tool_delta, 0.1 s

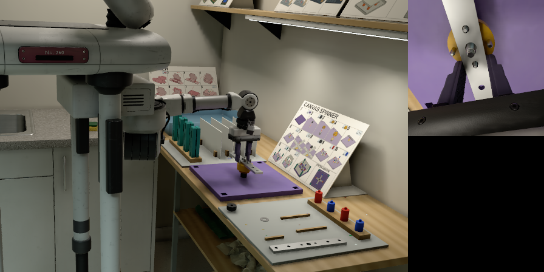R 180 558 1724, 0 100 0, -94 0 -35, 30. Base. Camera 644, 2 27 96, 100 -6 0

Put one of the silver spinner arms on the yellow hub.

R500500500500500500512 B500500500
